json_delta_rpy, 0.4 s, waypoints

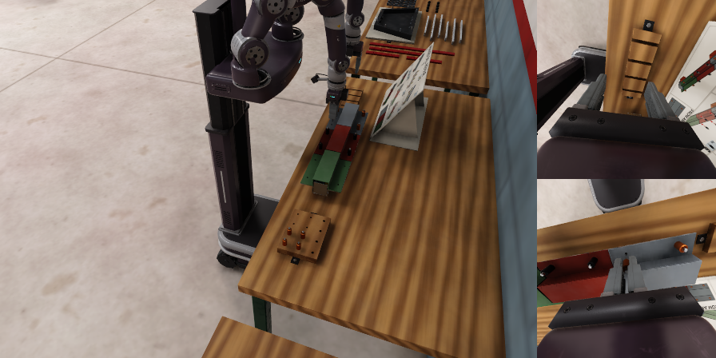R 310 23 994, 0 0 -100, 1 100 0, 12. L 295 341 1033, -1 0 -100, 100 0 -1, 68. Base. Camera 553 -1271 1855, -28 68 -68, 93 36 -2

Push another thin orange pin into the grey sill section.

{"right": {"position": {"x": -3.7, "y": -0.3, "z": -8.1}, "rotation": {"roll": -0.2, "pitch": -0.3, "yaw": 0.0}, "grip": 0.00}, "left": {"position": {"x": 0.1, "y": -0.6, "z": 0.2}, "rotation": {"roll": 0.0, "pitch": -0.1, "yaw": 0.1}}, "base": {"forward": 0.3, "left": 0.1, "turn_left": 0.0}}
